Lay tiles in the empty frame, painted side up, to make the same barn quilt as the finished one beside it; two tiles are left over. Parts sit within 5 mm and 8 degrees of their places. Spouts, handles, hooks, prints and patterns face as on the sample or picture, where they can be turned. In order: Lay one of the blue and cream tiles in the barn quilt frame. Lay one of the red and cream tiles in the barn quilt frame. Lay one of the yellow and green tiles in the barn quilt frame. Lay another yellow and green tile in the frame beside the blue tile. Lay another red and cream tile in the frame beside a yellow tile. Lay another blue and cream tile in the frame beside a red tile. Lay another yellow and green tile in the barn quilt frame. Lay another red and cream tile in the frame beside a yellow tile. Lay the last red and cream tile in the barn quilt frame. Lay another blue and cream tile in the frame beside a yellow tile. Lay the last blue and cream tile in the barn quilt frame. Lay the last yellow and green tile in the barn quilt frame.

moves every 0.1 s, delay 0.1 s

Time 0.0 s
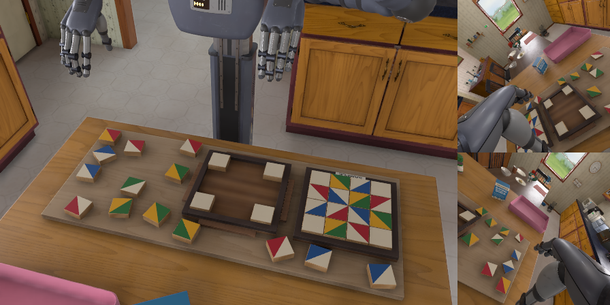C543 R426621463500600500473500404096t515488623i521606624m504606625r487607622l472604602e366590530 L523607438500600500527500596096t515512623i521394624m504394625r487393622l472396602e602593476

hold
B500500496
B498500486
B496500471
R498500502 L498499501 B495500457
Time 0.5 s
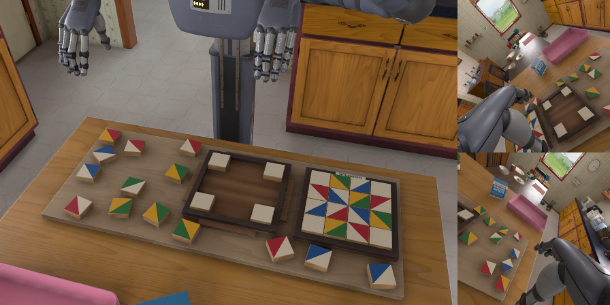C543 R424621465500600500470500405096t515488623i521606624m504606625r487607622l472604602e365590532 L520607438500600500530500595096t515512623i521394624m504394625r487393622l472396602e600593474

L497499502 B494500446
B492500438
R499500501 B491501432
B491501428
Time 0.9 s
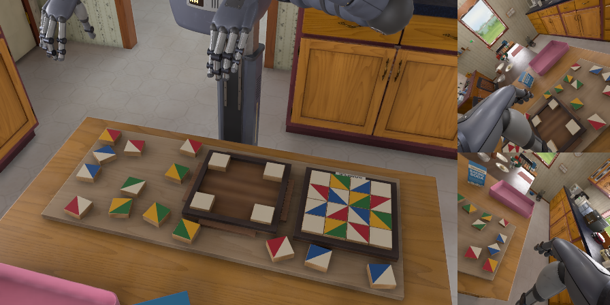C543 R408621483500600500454500411096t515488623i521606624m504606625r487607622l472604602e362590556 L497607439500600500546500589096t515512623i521394624m504394625r487393622l472396602e585593462

L500499501 B491501427
B491501430
B492501435
B493500443
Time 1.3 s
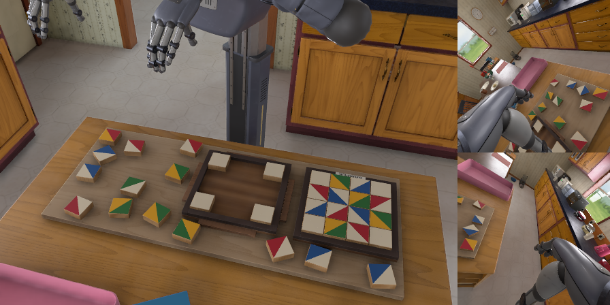C543 R392621509500600500436500424096t515488623i521606624m504606625r487607622l472604602e364590590 L470607446500600500564500576096t515512623i521394624m504394625r487393622l472396602e560593449

B494500452
L502500499 B496500464
R501500498 B497500477
L501501498
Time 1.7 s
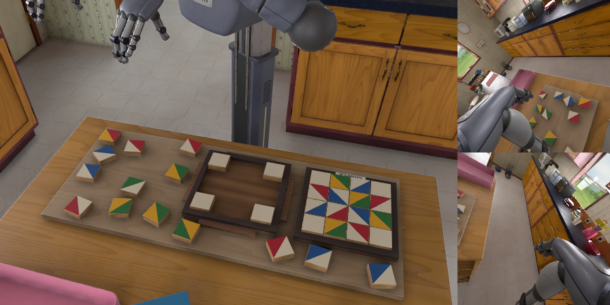C543 R386621526500600500426500433096t515488623i521606624m504606625r487607622l472604602e370590613 L455607453500600500574500567096t515512623i521394624m504394625r487393622l472396602e542593443

R501500498 L502501498
hold
hold
hold
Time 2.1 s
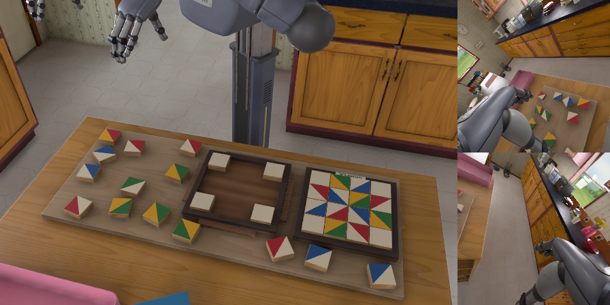C543 R386621526500600500425500433096t515488623i521606624m504606625r487607622l472604602e370590614 L455607453500600500575500567096t515512623i521394624m504394625r487393622l472396602e541593443

hold
hold
Li501500500r500508501l500501501
Li502500500m501500500r500538496l502520507
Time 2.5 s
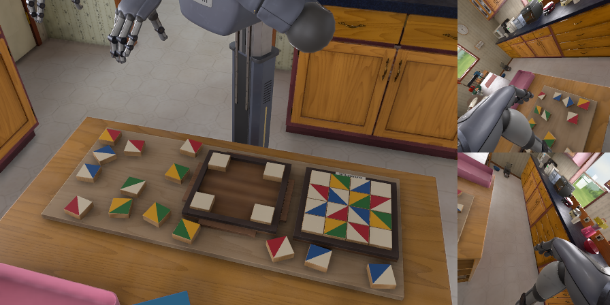C543 R386621526500600500425500433096t515488623i521606624m504606625r487607622l472604602e370590614 L455607453500600500574500567096t515512623i521394624m504394625r487393622l472396602e541593443

Li502500500m502500500r502562471l505552498
Lr502551451l507561471
Lr503523453l505538452
Ll502511465
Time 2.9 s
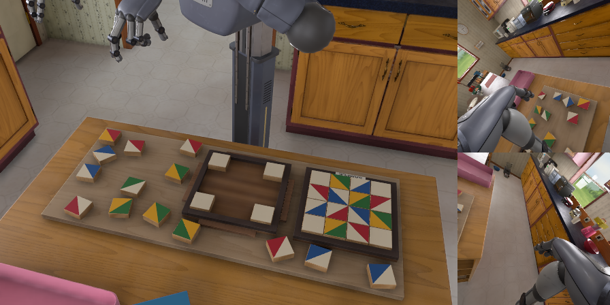C543 R386621526500600500425500433096t515488623i521606624m504606625r487607622l472604602e370590614 L455607453500600500574500567096t515512623i523394624m506394625r490459582l478459587e541593443

Ll500499484
Lr500500498
L499503500500496500500t500492501i500511501m500508500r500500499l500500497
L496508499500489500500t500488501i500515501m500512500
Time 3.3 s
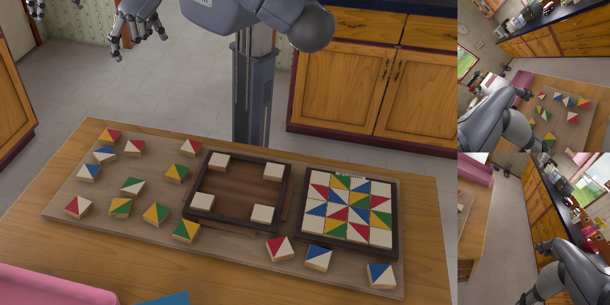C543 R386621526500600500425500433096t515488623i521606624m504606625r487607622l472604602e370590614 L455607453500600500574500567096t515512623i523395625m506394625r490460567l479461561e541593443

L492516498500484500500t500487501i501513500m500512500
L488523498500482500500t500488500i501511500m500512500
L486528497500481500500t500487500i500505500m500512500
L485531497500482500500t500495500i500505500m500506500
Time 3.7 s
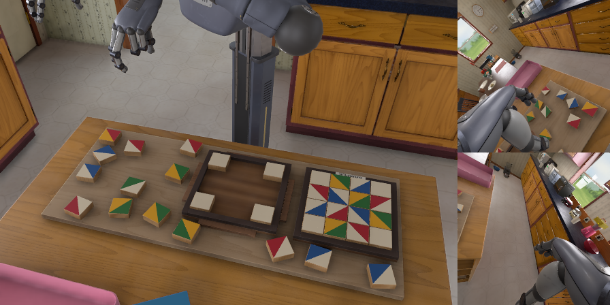C543 R386621526500600500425500433096t515488623i521606624m504606625r487607622l472604602e370590614 L451615452500600500555500583068t515495624i524414625m506411625r490460566l478461560e535594442

L484533497500482500500t500495500i500504500m500505500
L483534497500482500500t500496500i500503500m500502500r500500499e474502500
L483534497499482500500t501487499i499506500m500506499r500500497l501499498e476494501
L483533497499482500500t500498500i500502500m500502500r500500499l501500500e474494502
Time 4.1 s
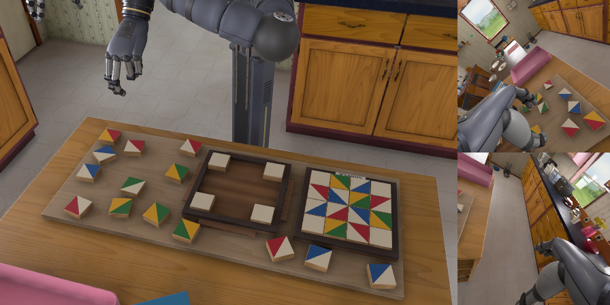C543 R386621526500600500425500433096t515488623i521606624m504606625r487607622l472604602e370590614 L443630451500600500530500595055t515487624i524418625m506417625r490460566l478461559e524597441

L483533497500483500500t500503500i500499500r500500501l500500501e472499503
L484533496500483500500e471502504
L484534496500482500500i500499500e471501505
L484534496500482500500e469500507
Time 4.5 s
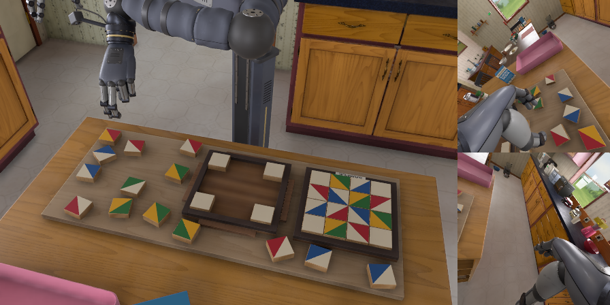C543 R386621526500600500425500433096t515488623i521606624m504606625r487607622l472604602e370590614 L436645449500600500503500600054t515487624i524419625m506419625r490460566l479461560e513596442

L483533497500482500500e468509508
L483533498500482500500e469509509
L484533497500482500500e471508510
L485530496499482501500e473513510
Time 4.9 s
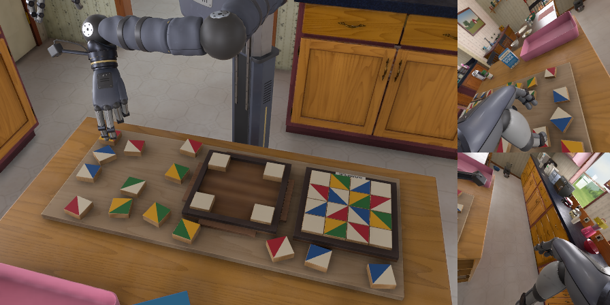C543 R386621526500600500425500433096t515488623i521606624m504606625r487607622l472604602e370590614 L428660448501600500476500597054t515488624i524419625m506419625r490460566l478461560e499598446

L488526497500483501500e475515511
L490520498500483500500
L493514499500484500500
L496510500500487500500
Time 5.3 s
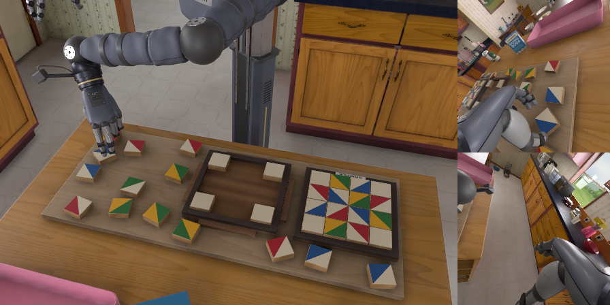C543 R386621526500600500425500433096t515488623i521606624m504606625r487607622l472604602e370589614 L423671447500600500450500587054t515488624i524419625m506419625r490460566l478461560e487604451

L498505499500492500500
hold
L500500500
hold
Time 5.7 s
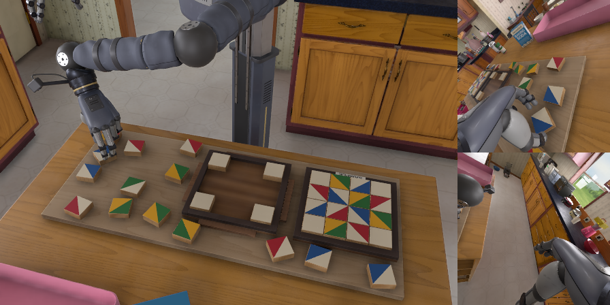C543 R386621526500600500425500433096t515488623i521606624m504606625r487607622l472604602e370589614 L422673446500600500442500581054t515488624i524419625m506419625r490460566l478461560e484607453

hold
L500506501
L500512501499500500500t500495500i500504500m501504500
L500512501i500505500m501505500
L500509501t500495500i500505500m500505500
